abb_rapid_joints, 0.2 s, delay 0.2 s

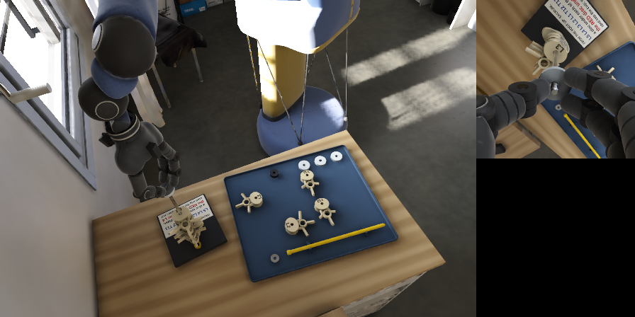R joints 15 131 -48 78 -66 47 -43, 308 -1034 326, 8 2 -100, -33 94 -1, 11, tips 0 -17 177, 15 17 178, -15 16 178. Torso joints 505. Base. Camera 742 -1154 935, -46 37 -81, 74 67 -11
MoveAbsJ [14.7,131.0,-47.8,77.7,-65.9,47.3,-42.8], vmax, fine, tool0;
g_MoveTo 10.8;
Set_thumb [0.0,-16.9,176.5];
Set_index [15.2,16.9,178.5];
Set_middle [-15.2,16.0,178.4];
Set_torso [504.8];
Set_base [0.0,0.0,0.0];

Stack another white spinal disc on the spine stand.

MoveAbsJ [14.3,127.9,-48.6,80.9,-64.1,40.8,-39.4], vmax, fine, tool0;
g_MoveTo 0.0;
Set_thumb [0.0,-3.5,170.8];
Set_index [15.2,5.3,173.8];
Set_middle [-15.2,4.4,173.7];
Set_base [-0.1,0.0,0.0];
